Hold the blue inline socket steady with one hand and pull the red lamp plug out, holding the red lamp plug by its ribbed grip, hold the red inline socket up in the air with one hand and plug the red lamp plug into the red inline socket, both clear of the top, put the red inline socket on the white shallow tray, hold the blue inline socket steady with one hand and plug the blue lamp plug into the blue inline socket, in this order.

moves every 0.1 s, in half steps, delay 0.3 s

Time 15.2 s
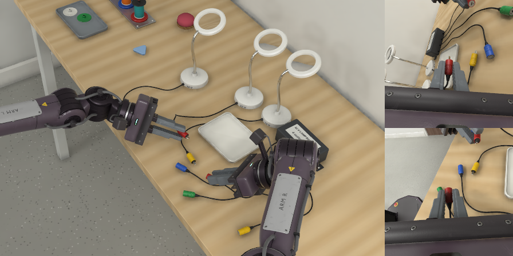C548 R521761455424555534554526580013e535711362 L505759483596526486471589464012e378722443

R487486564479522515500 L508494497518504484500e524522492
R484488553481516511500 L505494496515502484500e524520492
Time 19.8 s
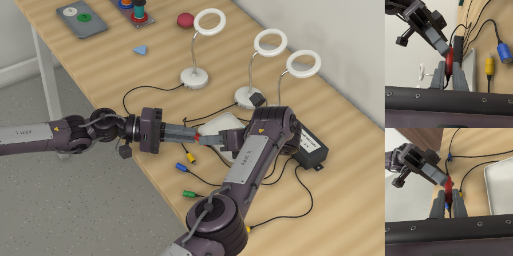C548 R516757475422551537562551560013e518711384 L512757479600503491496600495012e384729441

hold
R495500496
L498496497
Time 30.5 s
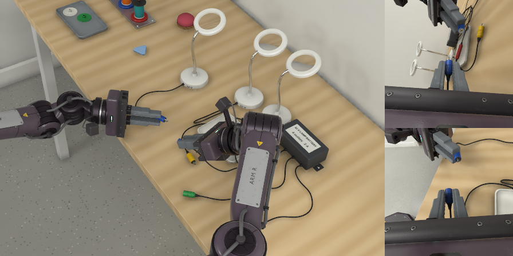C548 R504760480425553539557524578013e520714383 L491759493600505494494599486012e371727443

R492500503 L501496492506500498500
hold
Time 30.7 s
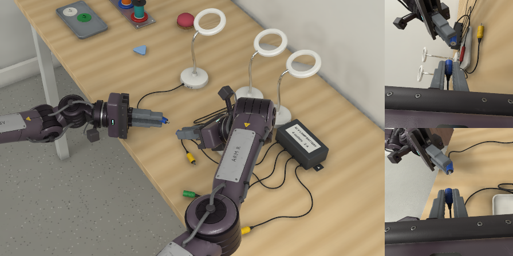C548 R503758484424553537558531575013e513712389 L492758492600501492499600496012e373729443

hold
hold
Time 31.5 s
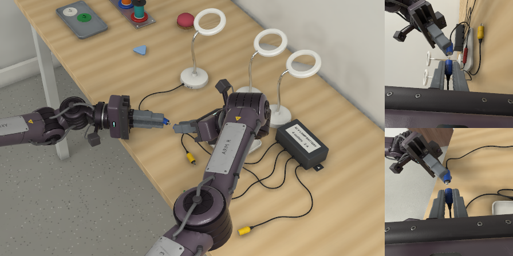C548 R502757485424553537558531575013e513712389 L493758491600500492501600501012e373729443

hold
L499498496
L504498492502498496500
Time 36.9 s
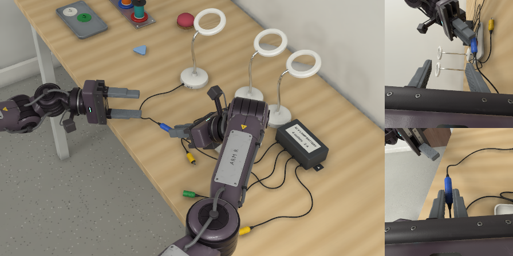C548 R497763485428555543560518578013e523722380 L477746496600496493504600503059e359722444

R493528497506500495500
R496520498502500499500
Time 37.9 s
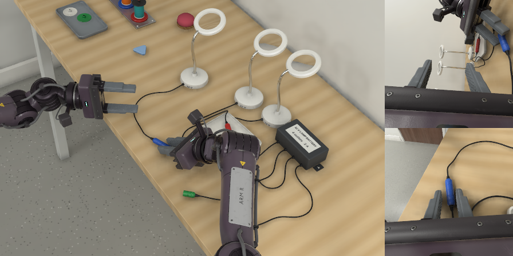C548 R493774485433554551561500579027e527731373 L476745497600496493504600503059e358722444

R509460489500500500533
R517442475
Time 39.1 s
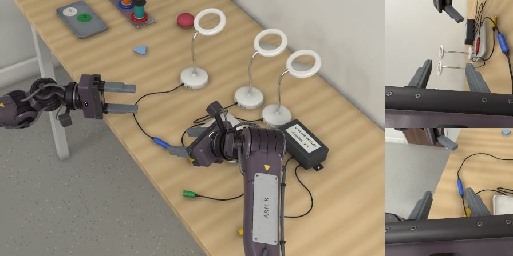C548 R502751469434554552561499579060e537724358 L476745496600496493504600503059e358722444

hold
hold
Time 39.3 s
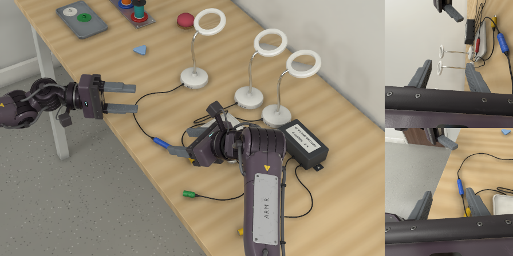C548 R502751469434554552561500579060e537724358 L476745497600496493504600503059e358722444

hold
hold
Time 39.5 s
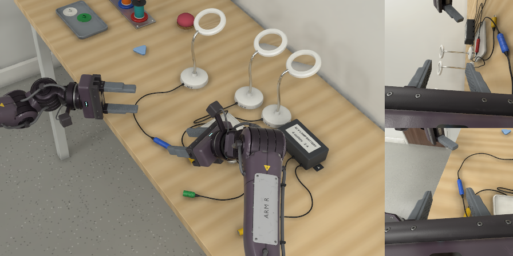C548 R502751469434554552561500579060e537724358 L476745497600496493504600503059e358722444

hold
hold
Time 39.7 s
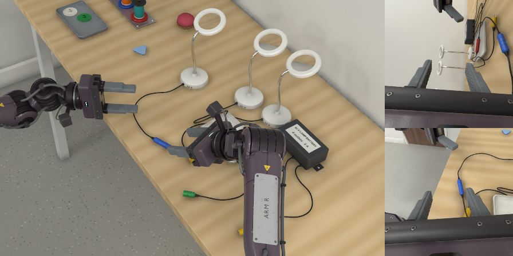C548 R502751469434554552561500579060e537724358 L476745497600496493504600503059e358722444

hold
hold
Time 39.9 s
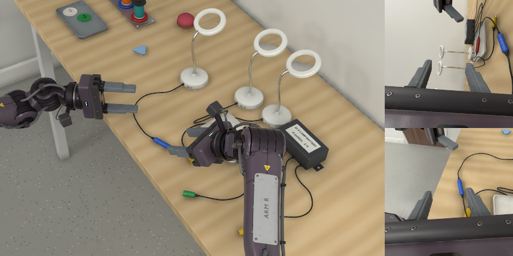C548 R502751469434554552561500579060e537724358 L476745497600496493504600503059e358722444

hold
hold
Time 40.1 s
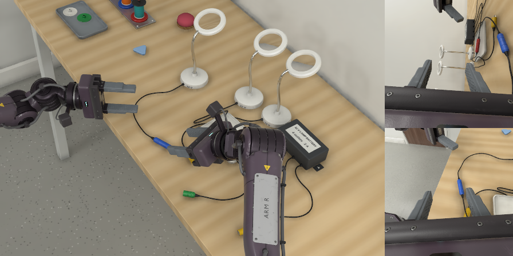C548 R502751469434554552561500579060e537724358 L476745497600496493504600503059e358722444

done
